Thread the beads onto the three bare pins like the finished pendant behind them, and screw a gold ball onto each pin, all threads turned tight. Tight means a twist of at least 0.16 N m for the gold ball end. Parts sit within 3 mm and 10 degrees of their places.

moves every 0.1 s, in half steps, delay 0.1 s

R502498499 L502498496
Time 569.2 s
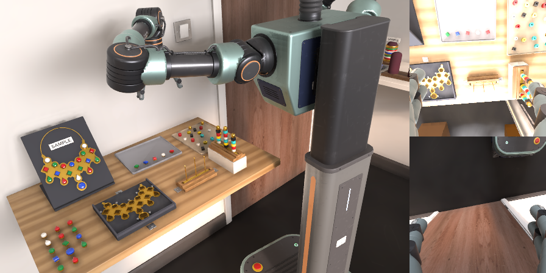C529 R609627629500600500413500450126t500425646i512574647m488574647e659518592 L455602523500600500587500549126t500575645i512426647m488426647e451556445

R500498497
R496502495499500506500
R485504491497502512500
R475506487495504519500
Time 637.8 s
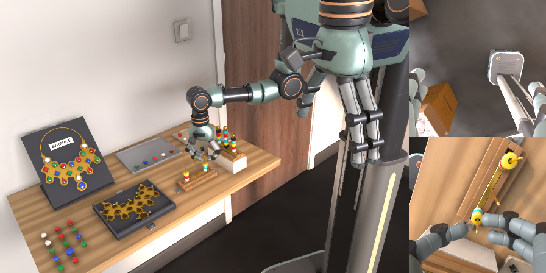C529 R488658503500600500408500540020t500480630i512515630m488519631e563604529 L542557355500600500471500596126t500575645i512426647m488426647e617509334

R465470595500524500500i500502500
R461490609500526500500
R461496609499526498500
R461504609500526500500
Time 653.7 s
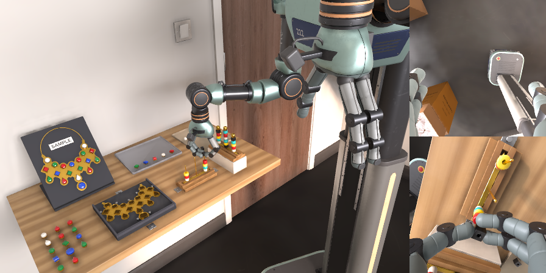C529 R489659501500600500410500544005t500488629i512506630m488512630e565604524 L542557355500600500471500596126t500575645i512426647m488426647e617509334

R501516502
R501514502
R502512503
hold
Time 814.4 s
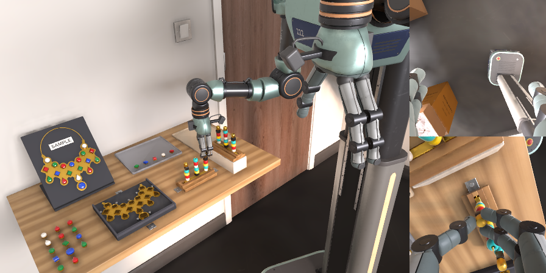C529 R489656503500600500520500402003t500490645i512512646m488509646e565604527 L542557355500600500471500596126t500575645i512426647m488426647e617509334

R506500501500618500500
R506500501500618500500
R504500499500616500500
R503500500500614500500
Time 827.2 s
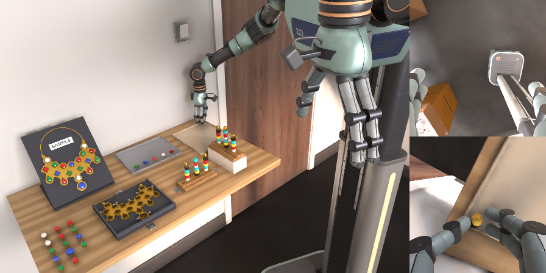C529 R486673602500600500465500406017t500482645i512516647m488517647e552572588 L542556356500600500471500596126t500575645i512426647m488426647e617509334

R496498485
R497498487
R497498487
R499498488
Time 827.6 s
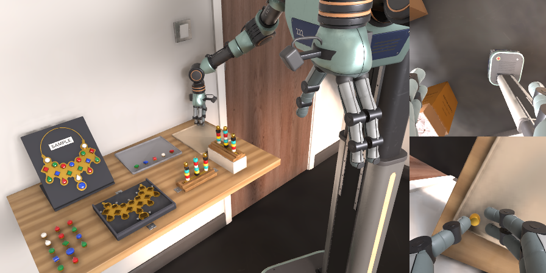C529 R485673598500600500465500406017t500482645i512516647m488517647e551573587 L542557356500600500471500596126t500575645i512426647m488426647e617509334

R499498493
R500496497
R503486500
R502476503
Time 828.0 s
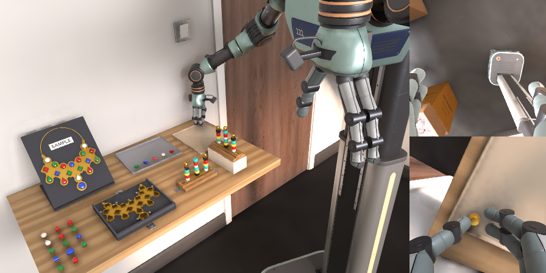C529 R484673597500600500465500406017t500482645i512516647m488517647e551573587 L542557356500600500471500596126t500575645i512426647m488426647e617509334

R504478505
R502486503
R502492503
hold
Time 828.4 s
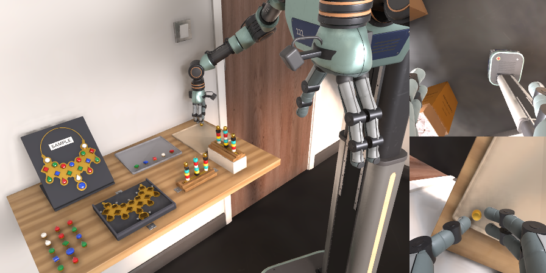C529 R485669598500600500465500406017t500482645i512516647m488517647e552569590 L542556356500600500471500596126t500575645i512426647m488426647e617509334

hold
hold
R504504505
R505508506
R504518505
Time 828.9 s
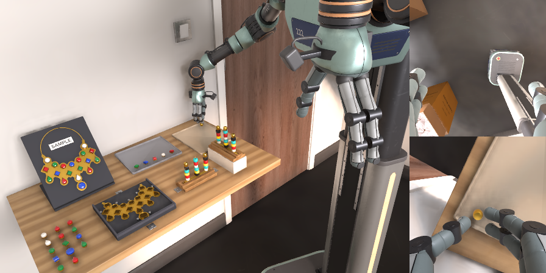C529 R485670599500600500465500406017t500482645i512516647m488517647e552569590 L542557356500600500471500596126t500575645i512426647m488426647e617509334

R502524503
R503520500
R503512500
R503506500
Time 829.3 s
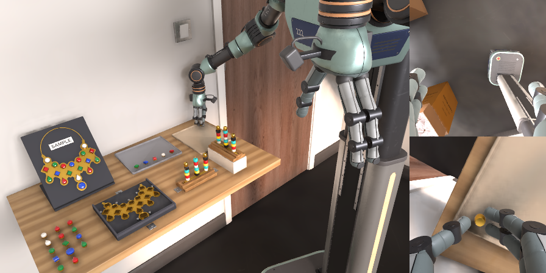C529 R485675599500600500465500406017t500482645i512516647m488517647e551574586 L542557356500600500471500596126t500575645i512426647m488426647e617509334

hold
hold
Rt500504500i500495500m500496500
Ri500494500m500495500
Rt500504500i500494500m500495500
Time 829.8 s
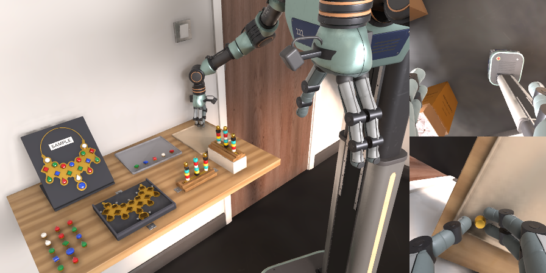C529 R485675599500600500465500406014t500484645i512514647m488515647e551574586 L542556356500600500471500596126t500575645i512426647m488426647e617509334

Rt500505500i500494500m500495500
Ri500494500m500495500
Rt500501500i500496500m500499500
Rt500503498i500497498m500497498
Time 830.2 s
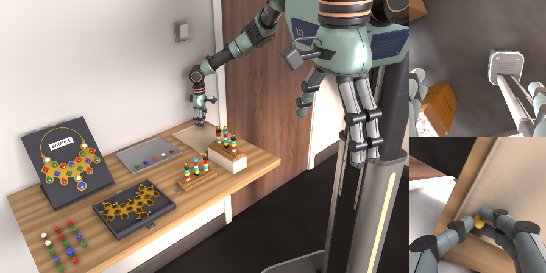C529 R485675599500600500465500406006t500487646i512509648m488511647e551574586 L542557356500600500471500596126t500575645i512426647m488426647e617509334

Rt500506497i500496497m500495497
R500496500m500496498
R500478500501496502500t500506498m500495499
R501458494501488502500i500496499
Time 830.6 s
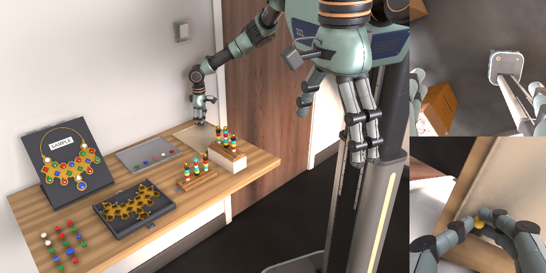C529 R485674599500600500465500406005t500488645i512508646m488511646e551574586 L542557356500600500471500596126t500575645i512426647m488426647e617509334

R495446468500472500500
R486444440500458500500
R481456416500448500500
R475470403500444500500
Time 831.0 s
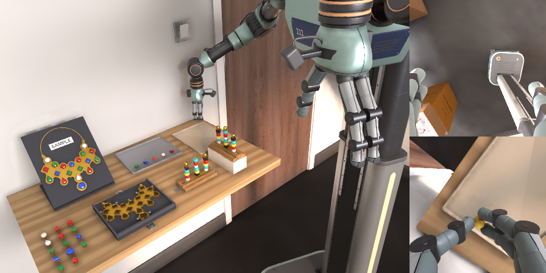C529 R483664591499600501488501401005t500488645i512508647m488511647e552567592 L542556356500600500471500596126t500575645i512426647m488426647e617509334

R474478398499444498500
R472478395499442498500
R475480400500444500500
R480480399500446500500
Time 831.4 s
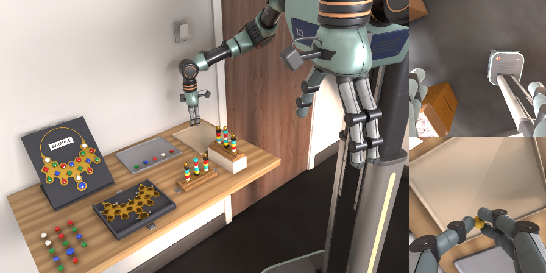C529 R477659569500600500530500405005t500488645i512508647m488511647e551574586 L542557356501600500471500596126t500575645i512426647m488426647e617509334

R484478398500446500500
R489478397498444501500
R495476395498444501500
R500476396500444500500
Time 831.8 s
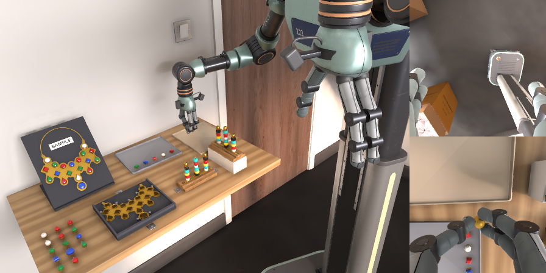C529 R474655547499600500565500424005t500488645i512508647m488511647e550587573 L542556356500600500471500596126t500575645i512426647m488426647e617509334

R507476398500444500500
R513474396500444500500
R518476400500446500500
R519478397499444498500
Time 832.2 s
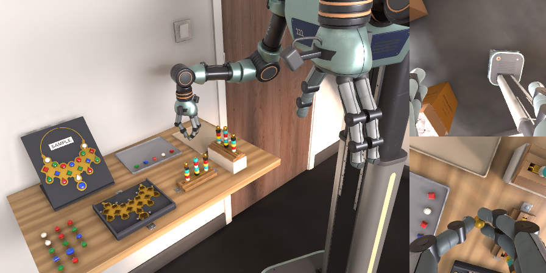C529 R475650525499600500590501456005t500488645i512508647m488511647e550597555 L542557356500600500471500596126t500575645i512426647m488426647e617509334

R518488400499444498500
R517496398500444500500
R517506414500452500500
R512508435500464500500
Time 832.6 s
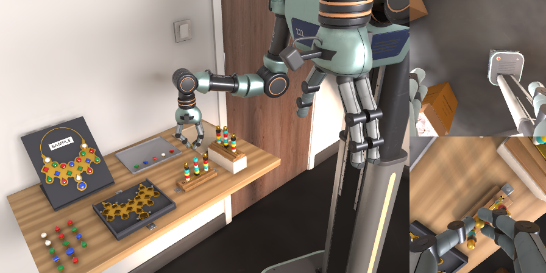C529 R479648503500600500600500495005t500488645i512508647m488511647e553603530 L542557355500600500471500596126t500575645i512426647m488426647e617509334

R508506461500478500500m500494497
R505504484500488500500
hold
hold
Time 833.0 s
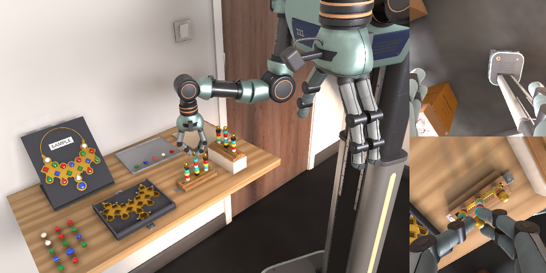C529 R480649496500600500599500510004t500488645i512508647m488510647e555604519 L542557355500600500471500596126t500575645i512426647m488426647e617509334

hold
R501498502
hold
R504500502
R506502505
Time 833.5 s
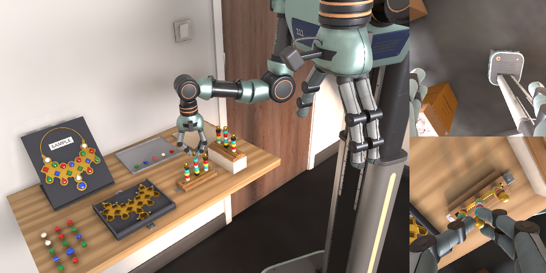C529 R480649496500600500600500510004t500488645i512508647m488510647e555604518 L542557355500600500471500596126t500575645i512426647m488426647e617509334

R505504506
R502504503
R501508502
R501510502
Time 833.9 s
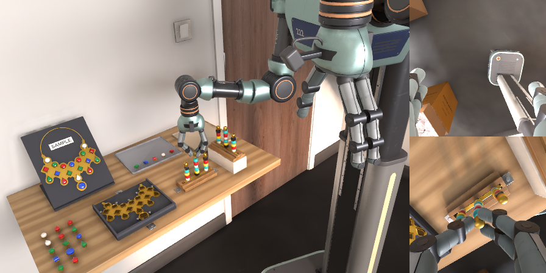C529 R481650496500600500600500510004t500488645i512508647m488510647e556604519 L542557355500600500471500596126t500575645i512426647m488426647e617509334

R501508502
R502506503
R502506503
hold
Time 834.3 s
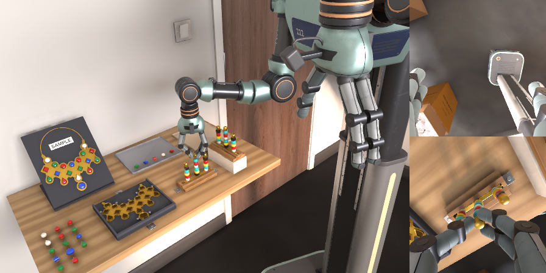C529 R481652496500600500600500510004t500488645i512507647m488510646e556604519 L542557355500600500471500596126t500575645i512426647m488426647e617509334

hold
R502500503
R502494503
R502494503
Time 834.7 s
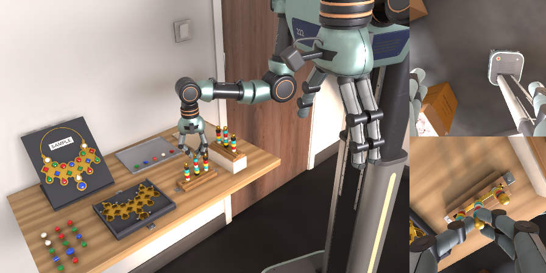C529 R481652496500600500600500510004t500488645i512507646m488510646e556604519 L542557355500600500471500596126t500575645i512426647m488426647e617509334

R501492502
hold
hold
hold
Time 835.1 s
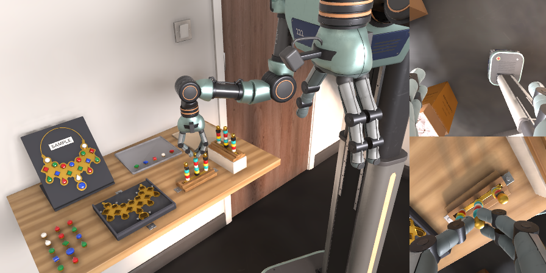C529 R481651496500600500600500510004t500488645i512507647m488510646e556604519 L542557355500600500471500596126t500575645i512426647m488426647e617509334

hold
hold
R501500504
R499500506
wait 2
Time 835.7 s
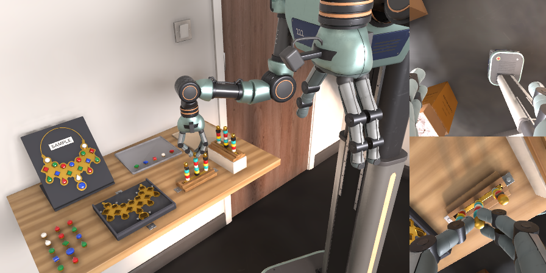C529 R481651496500600500600500510004t500488645i512507647m488510646e556604519 L542557355500600500471500596126t500575645i512426647m488426647e617509334

hold
R501500502
R501502502
hold
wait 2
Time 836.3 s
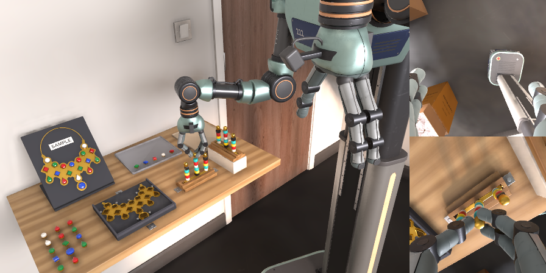C529 R481651496500600500600500510004t500488645i512507647m488510646e556604519 L542557355500600500471500596126t500575645i512426647m488426647e617509334

R504500502
hold
R502498503
Rt500506498i500498500m500495499
hold
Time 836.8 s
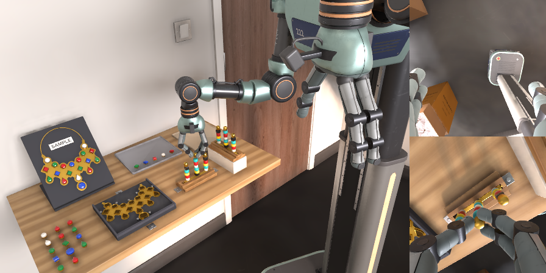C529 R481651496500600500600500510004t500488645i512507647m488510646e556604519 L542557355500600500471500596126t500575645i512426647m488426647e617509334

hold
R501500502
R501502502
R501504502
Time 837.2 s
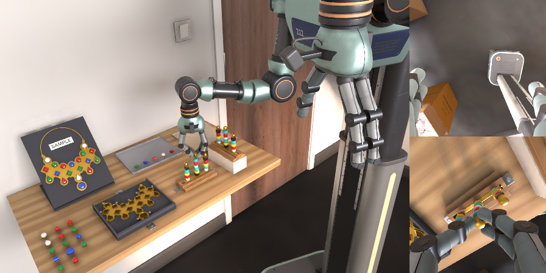C529 R481651496500600500600500510004t500488645i512508648m488511647e556604519 L542557355500600500471500596126t500575645i512426647m488426647e617509334

Ri500497498
R501502504
hold
hold
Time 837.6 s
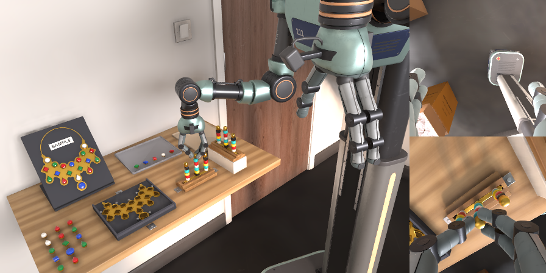C529 R481652497500600500600500510004t500488645i512508647m488511647e556604519 L542557355500600500471500596126t500575645i512426647m488426647e617509334

hold
R501498502
R501498502500516503500
R502498503500560503500
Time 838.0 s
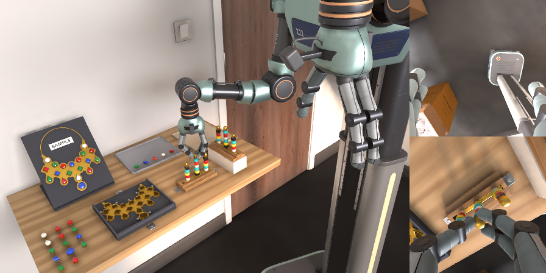C529 R481652497500600500600500509004t500488645i512507647m488511647e556604519 L542557355500600500471500596126t500575645i512426647m488426647e617509334

R502500503500598500500
R501500504500612500500
R501500504500614500500
R504500505500616500500
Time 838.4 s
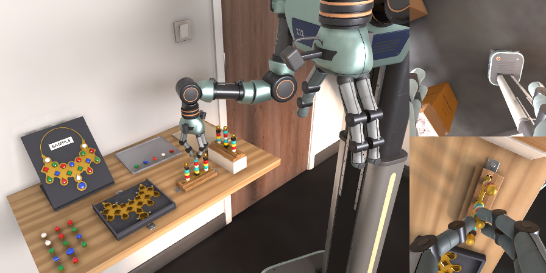C529 R481652497499600500583501444004t500488645i512507647m488511647e557604519 L542557355500600500471500596126t500575645i512426647m488426647e617509334

R502500503500618500500
R502500503500614500500
R504498502500616500500
R503498500500616500500
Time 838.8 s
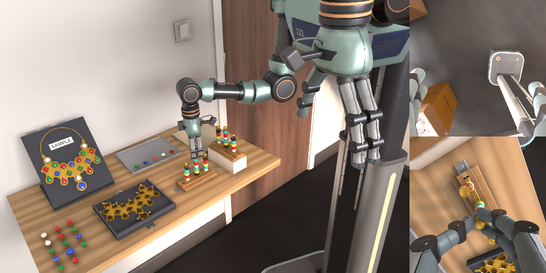C529 R481652497500600501513501401004t500488645i512507647m488511647e557604520 L542557355500600500471500596126t500575645i512426647m488426647e617509334

R503500500500616500500
R503498500500616500500
R503498500500618500500
R500500500500616500500i500498499m500493497
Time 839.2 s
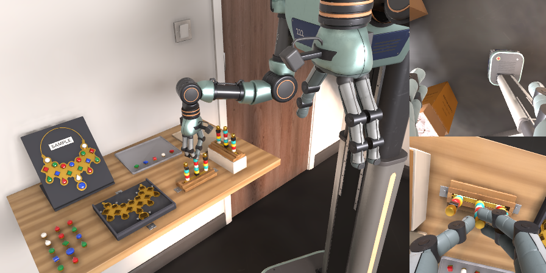C529 R482652497500600501435501424004t500488645i512507647m488511647e557604519 L542557355500600500471500596126t500575645i512426647m488426647e617509334

R500500500500616500500
R502498499500616500500
R502498499500618500500
R500498500500616500500
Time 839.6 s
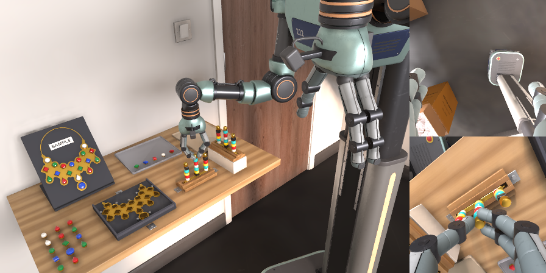C529 R482652496501600500400501499004t500488645i512507646m488511647e557604519 L542557355500600500471500596126t500575645i512426647m488426647e617509334

R497498500500614500500
R497498500501614502500
R498498501501616502500
R500498500500618500500
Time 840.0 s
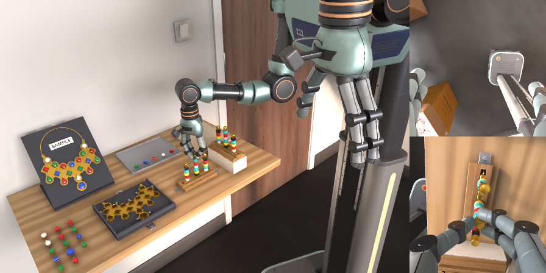C529 R481653495501600500432500574004t500488645i512507646m488511647e556604518 L542557355500600500471500596126t500575645i512426647m488426647e617509334

R498498501498616501500
R498498501498618501500
R498498504500616500500
R498498504500616500500
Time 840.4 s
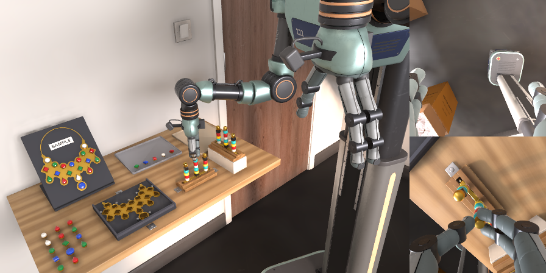C529 R481653495500600499511501599004t500488645i512507646m488511647e556604518 L542557355500600500471500596126t500575645i512426647m488426647e617509334

R500498503500614500500
R500498503500618500500
R501498504500600500500
R501498504500558500500
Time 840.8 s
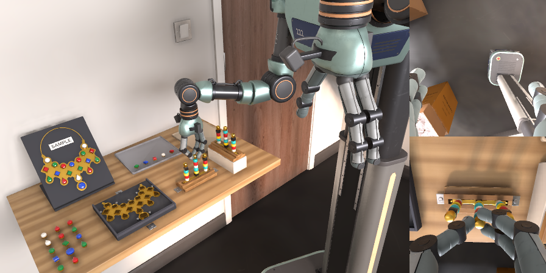C529 R480653496500600500580500560004t500488645i512507647m488511647e556604519 L542557355500600500471500596126t500575645i512426647m488426647e617509334

hold
R501498502500502500500
hold
Rt500504499i500499500m500496499
Rt500501500i500499500m500499500
Rt500499500i500501500m500501500
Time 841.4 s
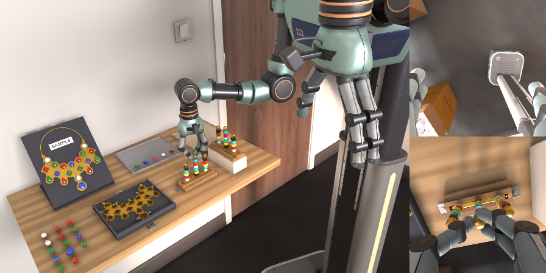C529 R480652496500600500588500547005t500488646i512508647m488511647e556604519 L542557355500600500471500596126t500575645i512426647m488426647e617509334

Rt500497500i500503500m500502500
Rt500496500i500504500m500504500
Rt500495500i500508500m500505500
Rt500497499i500508499m500504499
Rt500499500i500505500
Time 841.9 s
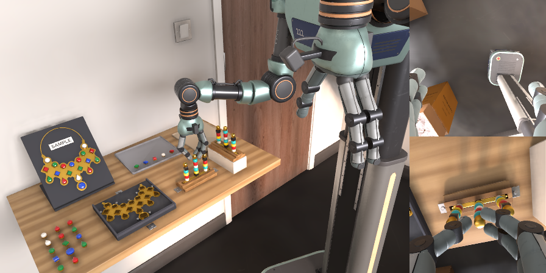C529 R480652496500600500588500547014t500483646i512513647m488516647e556604519 L542557355500600500471500596126t500575645i512426647m488426647e617509334

Rm500500499
hold
R501500502500484500500
R503498500500440500500
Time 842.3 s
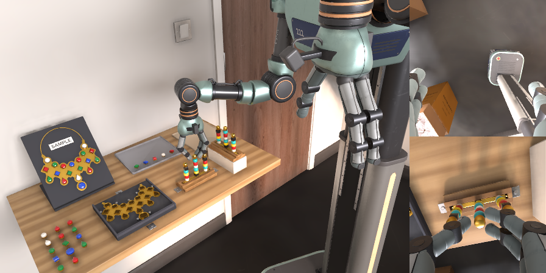C529 R480652496500600500588500548017t500483646i512517647m488517646e556604519 L542557355500600500471500596126t500575645i512426647m488426647e617509334

R503498500500402500500
R503498500500388500500
R503498500500384500500
R504498502498382501500
